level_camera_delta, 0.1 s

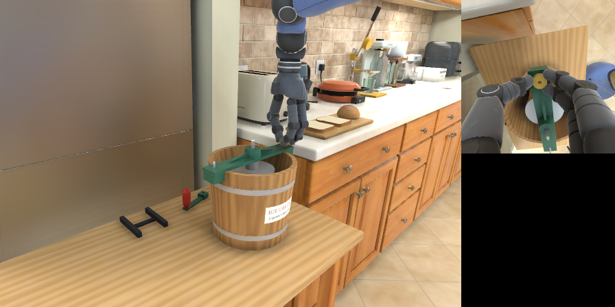R 155 269 899, 0 100 -1, 51 -1 -86, 15, tips 0 -20 176, 15 18 178, -15 18 179. Base. Camera 513, 1 34 94, 100 -2 0

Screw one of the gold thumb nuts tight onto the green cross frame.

R500500501500545499485t500509496i500494498m500490496 B500500500
